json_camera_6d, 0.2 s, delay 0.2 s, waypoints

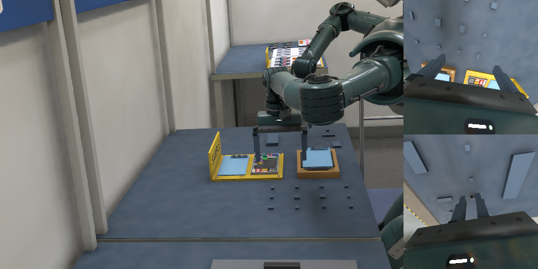R 352 -35 1896, 9 89 45, -100 6 7, 22. L 211 57 1479, 9 95 29, -98 4 17, 110. Base. Camera 592, -9 -95 -29
{"right": {"position": [0.352, -0.035, 1.896], "rotation": [-0.036, 0.451, -0.892, -0.995, 0.064, 0.073], "gripper": 0.022}, "left": {"position": [0.211, 0.057, 1.479], "rotation": [-0.151, 0.299, -0.942, -0.984, 0.042, 0.171], "gripper": 0.110}, "base": [0.000, 0.000, 0.000]}

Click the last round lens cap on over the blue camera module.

{"right": {"position": [0.353, -0.021, 1.916], "rotation": [-0.134, 0.482, -0.866, -0.984, 0.039, 0.174], "gripper": 0.022}, "left": {"position": [0.211, 0.058, 1.479], "rotation": [-0.151, 0.299, -0.942, -0.984, 0.042, 0.171], "gripper": 0.110}, "base": [0.000, 0.000, 0.000]}
